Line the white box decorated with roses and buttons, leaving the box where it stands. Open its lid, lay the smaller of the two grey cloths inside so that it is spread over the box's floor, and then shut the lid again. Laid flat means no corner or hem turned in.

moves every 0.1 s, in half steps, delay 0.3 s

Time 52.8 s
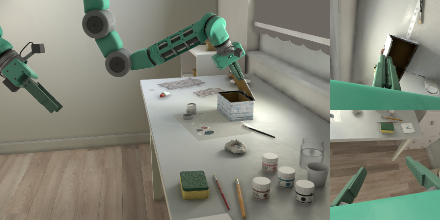C518 R429572482567574489516472405104e335553563 L574591612545589508413546483003e455568620

L520498504493500537500e591456501
L522498504493498537500
L522500504493498537500
L522502504493500537500
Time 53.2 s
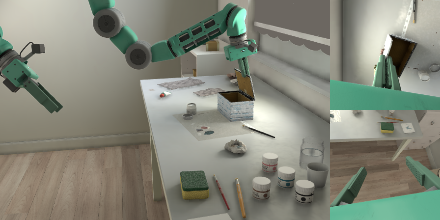C518 R429572482567574489516472405104e335554563 L578589613520598503404520481003e474562619

L520504504493500535500
L518506503494500533510
L514504503495500527508
L508504502497500518500
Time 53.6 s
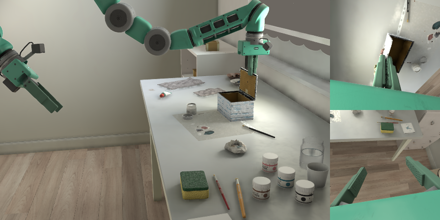C518 R429572482567574489516472405104e335554563 L583589614494600497402493481003e492549620

L504502501498500508500
L502502500500500502512
L504502499502500498500
L507506495504500499508
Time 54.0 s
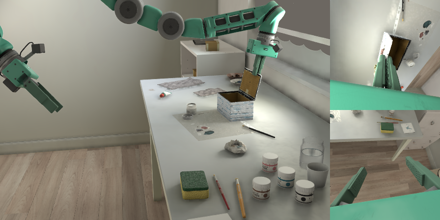C518 R429572482567574489516472405104e335554563 L585590615477597493405476481007e505535621

L511512496503500496500
L516516499503500494506
L518518503503500493500
L520518504502500490509
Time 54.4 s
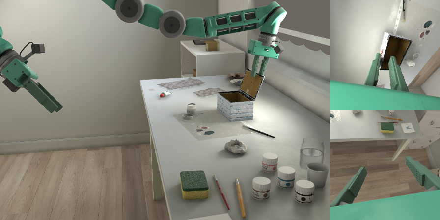C518 R429572482567574489516472405104e335554563 L586590614477597495405476481021e506533620

L522518504503500486500
L524516505503500482509
L524514505504500480500
L524510505504498480500
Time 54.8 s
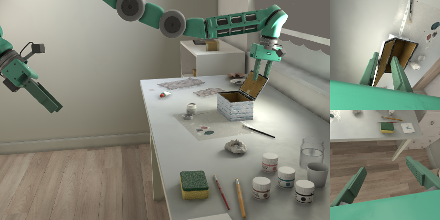C518 R429572482567574489516472405104e335554563 L590594615482598496404482480035e507533620

L522506504503500482500
L516504503503500486500
L508502502
hold
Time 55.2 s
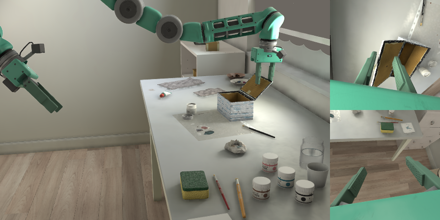C518 R429572482567574489516472405104e335554563 L595597616495600499402495480041e504538620

hold
hold
hold
L500488500
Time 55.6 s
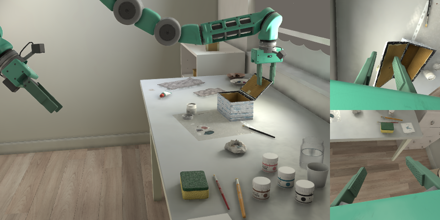C518 R429572482567574489516472405104e335554563 L596597616500600500402500480041e502540620

L500474502
L499452506500500498500
L493444515501498496500
L483454537502496490500
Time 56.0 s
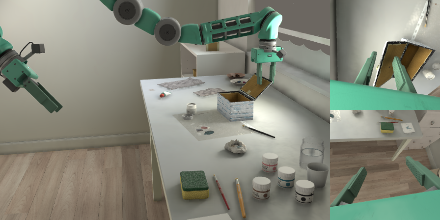C518 R429572482567574489516472405104e335554563 L596596616500600500402500480041e502540620

L469478563503494486495
L452498593506492481500
L444508609507492475500
L440514619507490473500
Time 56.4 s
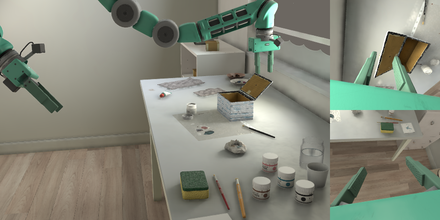C518 R429572482567574489516472405104e335554563 L595586619504600501402504478041e500542621

L440516623507488475500
L440520623506488479500
L438528620505490483500
L436538620504490489500
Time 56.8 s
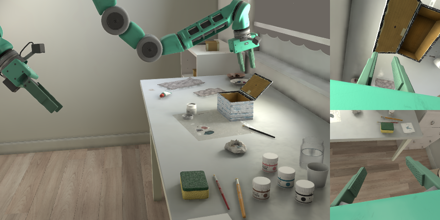C518 R429572482567574489516472405104e335554563 L584587640520598505406521473036e483557627

L435546616503490494500
L438552612502488500500
L436558612503488507500
L434564608502490511500
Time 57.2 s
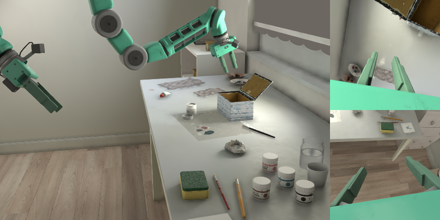C518 R429572482567574489516472405104e335554563 L570593667532594511412534466036e467565631

L435568604500490512500
L444562589500490512500
L453550574500492510500
L467534553500494508500
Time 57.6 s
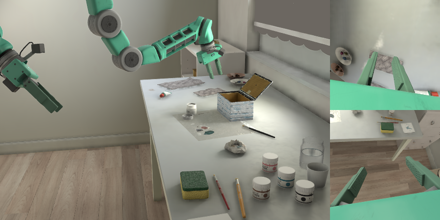C518 R429572482567574489516472405104e335554563 L557606690527595514413530460036e460567635

L479522533
L491510515
hold
L500500500
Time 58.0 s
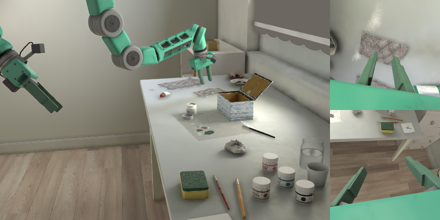C518 R429572482567574489516472405104e335554563 L548615703520597514414524456036e460567639

hold
hold
L498508498497500506500
L494516497492502511500
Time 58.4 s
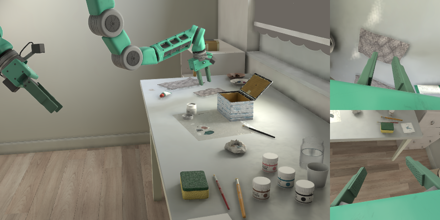C518 R429572482567574489516472405104e335554563 L547616705520597515414524455036e460567639

L490530498486502518500
L484542497483502525500
L485546495483502523500
L489540496486502518500
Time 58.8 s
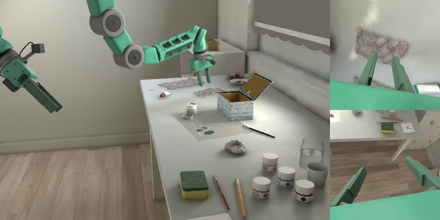C518 R429572482567574489516472405104e335554563 L547618704515598511412518455036e461566640

L493532497
L498522500
L500512500
L500504500500500500500
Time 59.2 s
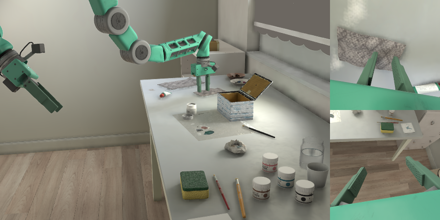C518 R429572482567574489516472405104e335554563 L544627704500600500411500455036e468562645

hold
hold
L500502500
L500506500
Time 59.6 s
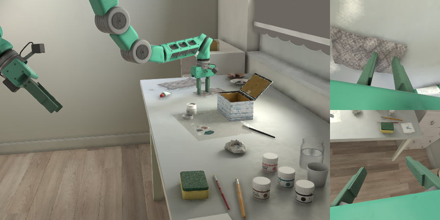C518 R429572482567574489516472405104e335554563 L544629704500600500410500455036e469562646

L500510500
L498512500
L496514497
hold
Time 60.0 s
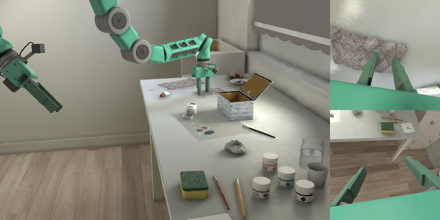C518 R429572482567574489516472405104e335554563 L544629704500600500410500455036e469562646

L496514497500500500494
hold
L496514497500500500490
L495514495500500500490
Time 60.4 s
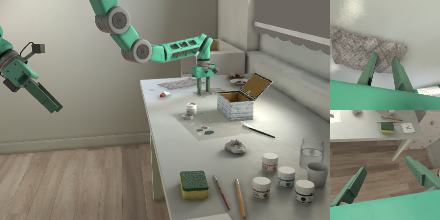C518 R429572482567574489516472405104e335554563 L544629704500600500411500455036e469562646

L495514495500500500490
L495514495500500500490
L496512497500502500490
L496514497500502500490
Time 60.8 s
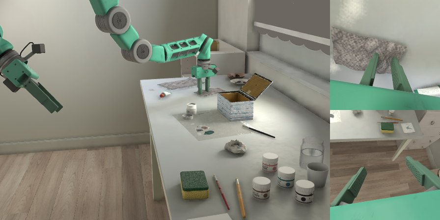C518 R429572482567574489516472405104e335554563 L544629704500600500411500455027e469561646

L496514497500500500490
L494514497500500500490
L497512495500500500492
L497512495500500500494
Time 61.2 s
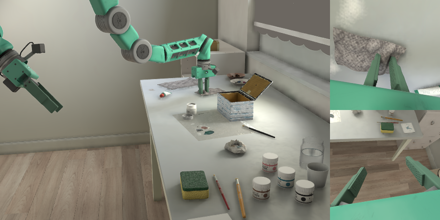C518 R429572482567574489516472405104e335554563 L544630704500600500410500456019e469562646

L496510497
L496508497500500500495
hold
hold
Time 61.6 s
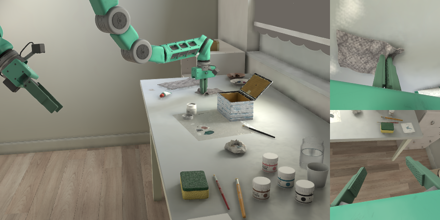C518 R429572482567574489516472405104e335554563 L544630704500600501410500456003e469562646

L500492500500500500500
L502480500500500498500
L509454506503500494500
L517432509506500491500
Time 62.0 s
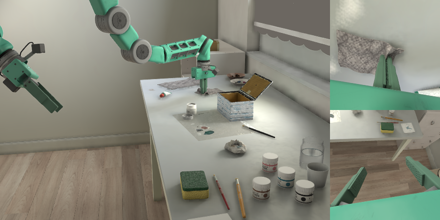C518 R429572482567574489516472405104e335554563 L544630704500600501410501456002e469562646

L522412512508500489500
L525404509508498489500
L527402497507490487500
L528402483505482483500
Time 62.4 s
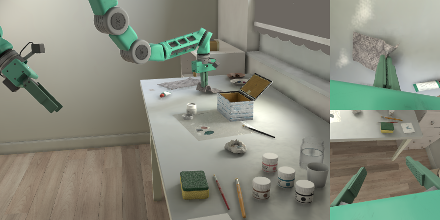C518 R429572482567574489516472405104e335554563 L546620705505600504411506456001e468562646

L528414459500468478500
L528430438497456475500
L525452425493450474500
L522466419490446476500
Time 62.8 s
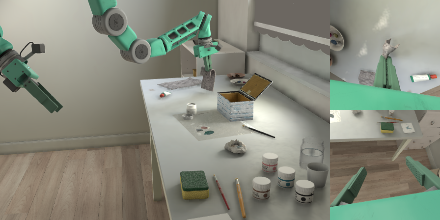C518 R429572482567574489516472405104e335554563 L552600704515598509416518448001e468561645

L519478414489444482500
L518482408488442489500
L515488403486442499500
L513492401482444507500
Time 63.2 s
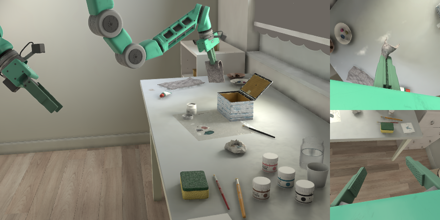C518 R429572482567574489516472405104e335554563 L557590688528595513444527422001e463565638

L509498398479446516500
L507502400477450522500
L506502405479456524500
L506504416479462524500
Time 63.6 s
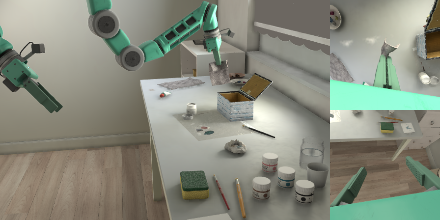C518 R429572482567574489516472405104e335554563 L560588668523597513479518404001e463566632

L504502438484472519500
L504502460489482512500
L500500480495490505500
hold
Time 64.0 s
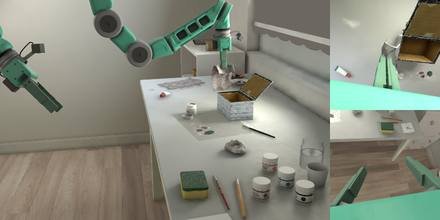C518 R429572482567574489516472405104e335554563 L561588652506600504505504400001e472561630

hold
hold
hold
hold
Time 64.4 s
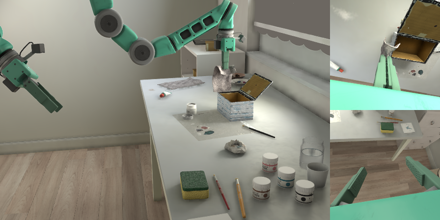C518 R429572482567574489516472405104e335554563 L561588646500600500514500401001e475560629

L503508496
L504518489
L508532477
L510542471
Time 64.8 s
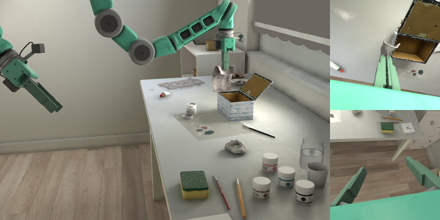C518 R429572482567574489516472405104e335554563 L561589646500600500513500401001e475560629

L513546466498502500500
L511546463
L512544461
L510540459
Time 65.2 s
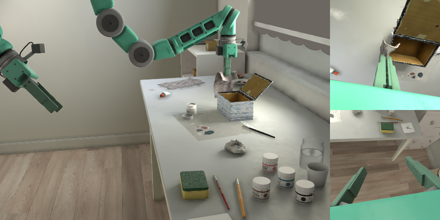C518 R429572482567574489516472405104e335554563 L563595642500600500513500401001e474561628

L510538459
L508536457
L508534457
L508532457
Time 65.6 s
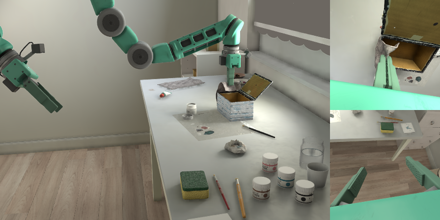C518 R429572482567574489516472405104e335554563 L565604634500600499512499401001e474563626

L508530459
L508530459
L508528459500500500500
L508526461
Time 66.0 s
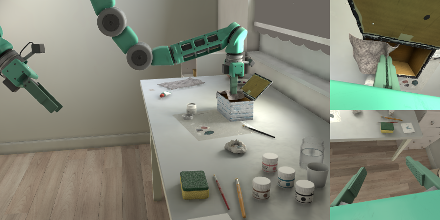C518 R429572482567574489516472405104e335554563 L567611625500600499512499401001e474563623

L506524460
L505522462
L505520462
L505518462
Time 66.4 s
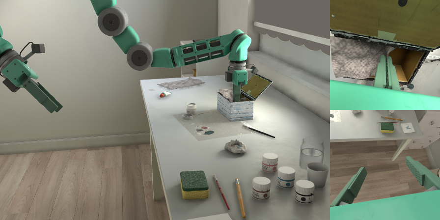C518 R429572482567574489516472405104e335554563 L568616618499600500512500401001e475563621

L506516467
L503516474
L500516492
L497518506
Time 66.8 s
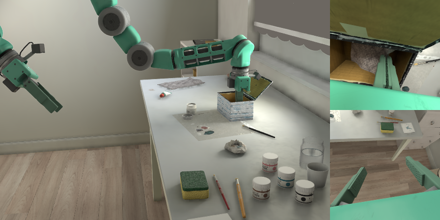C518 R429572482567574489516472405104e335554563 L570621609499600500512500401001e476563619

L495518513
L495518515
L495518515
L495518515
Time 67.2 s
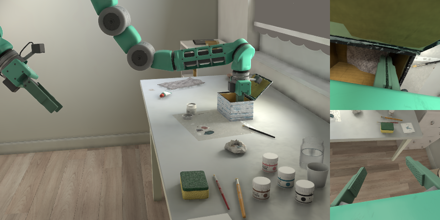C518 R429572482567574489516472405104e335554563 L570624607500600499512500401001e476563618

L495516513
L498510510
L499506506
hold
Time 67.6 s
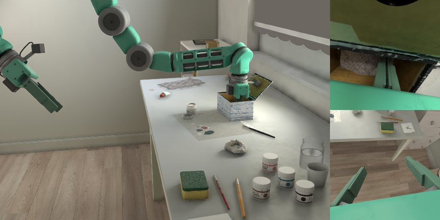C518 R429572482567574489516472405104e335554563 L569628611500600499512499401001e475563619

hold
hold
L502498500500500500517
L502498500500500500536
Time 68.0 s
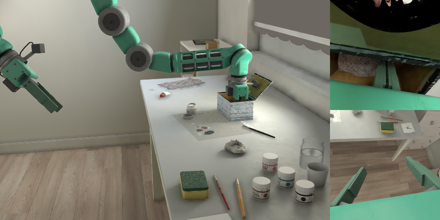C518 R429572482567574489516472405104e335554563 L568629612500600499512499401001e474564619

L502496500
L500496500
L500494500
L500494500
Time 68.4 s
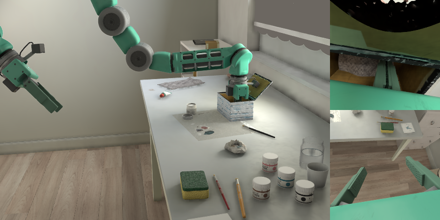C518 R429572482567574489516472405104e335554563 L569629612500600499512500401003e474564619

L500494500
L500494500
L500488502
L500476502
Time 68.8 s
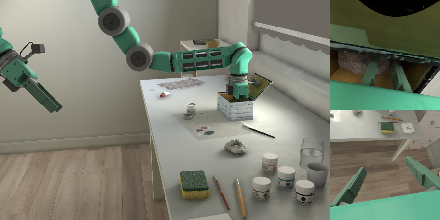C518 R429572482567574489516472405104e335554563 L569628612500600499512500401034e474564619

L499452504
L499430504
L501410506
L502400511500504500506
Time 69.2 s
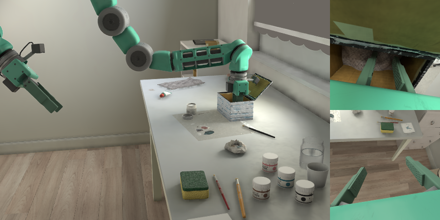C518 R429572482567574489516472405104e335554563 L569624612500600499512499401038e474563619

L508394520500510500500
L513394527502518500511
L515404529502520502500
L514420525500520502512
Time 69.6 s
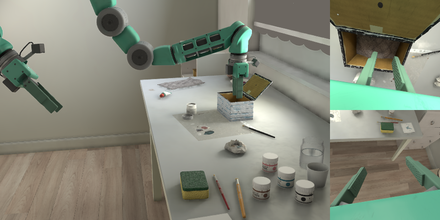C518 R429572482567574489516472405104e335554563 L569605614500600499511499401038e475562620

L509444518500514502500
L506466511500508500500
L503484505500504500500
hold
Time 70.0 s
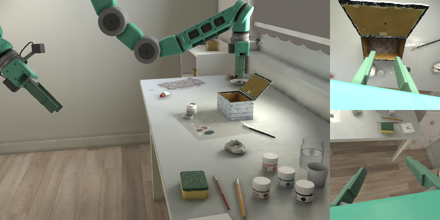C518 R429572482567574489516472405104e335554563 L571587619500600500497500400050e482557621

hold
hold
L502502498500506500500
L509502498500516500500
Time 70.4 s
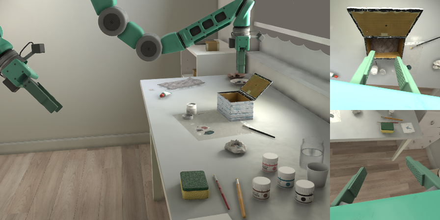C518 R429572482567574489516472405104e335554563 L572584620500600500495500400050e484555622

L517502495500532500500
L526502493500544500500
L532504492500554500500
L534504490500558500500
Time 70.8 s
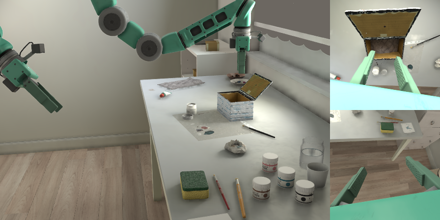C518 R429572482567574489516472405104e335554563 L573584620500600500487500401050e484554622

L534504490500560500500
L536502491500562498500
L536504491500560498500
L534504490500560498500
